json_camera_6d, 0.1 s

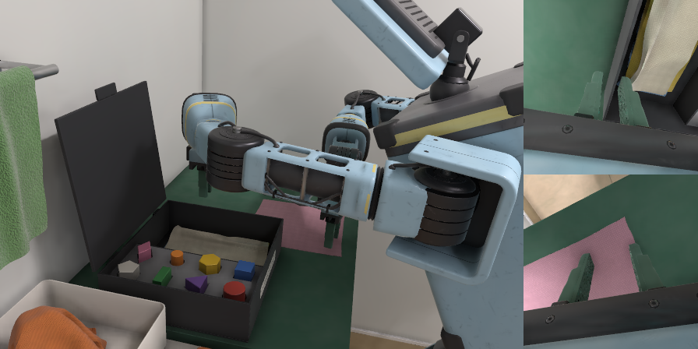R 176 160 1159, -6 92 39, -40 34 -85, 45. L -140 38 1144, -7 92 39, -21 37 -90, 20. Base. Camera 629, 6 -91 -40
{"right": {"position": [0.176, 0.160, 1.159], "rotation": [0.914, 0.212, -0.347, -0.402, 0.337, -0.852], "gripper": 0.045}, "left": {"position": [-0.140, 0.038, 1.144], "rotation": [0.976, 0.142, -0.167, -0.209, 0.371, -0.905], "gripper": 0.020}, "base": [0.000, 0.000, 0.000]}

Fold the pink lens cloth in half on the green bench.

{"right": {"position": [0.177, 0.153, 1.167], "rotation": [0.924, 0.203, -0.325, -0.378, 0.342, -0.860], "gripper": 0.060}, "left": {"position": [-0.122, 0.034, 1.160], "rotation": [0.976, 0.142, -0.166, -0.208, 0.370, -0.905], "gripper": 0.059}, "base": [0.000, 0.000, 0.000]}
